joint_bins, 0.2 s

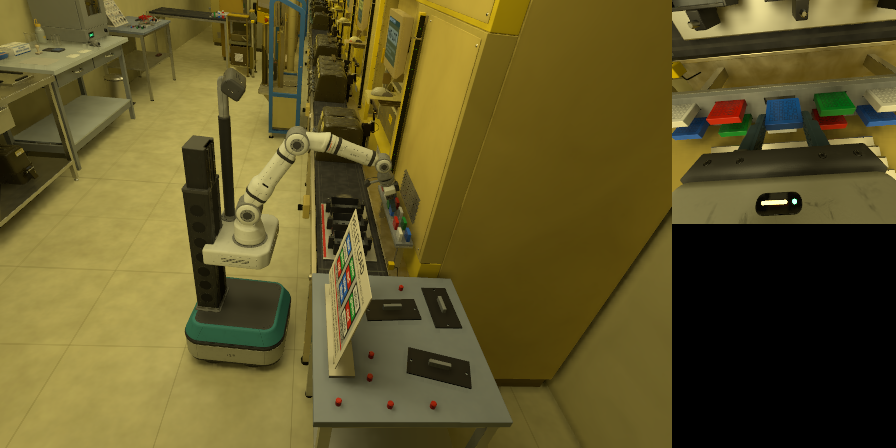R joints -4 25 82 1 52 -2, 707 51 146, 36 4 -93, -11 99 0, 50. Torso joints 304. Base. Camera 417 -1481 1048, 2 83 -56, 99 4 10

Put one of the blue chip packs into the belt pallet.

119 118 143 124 123 139 92 128 128 128 128
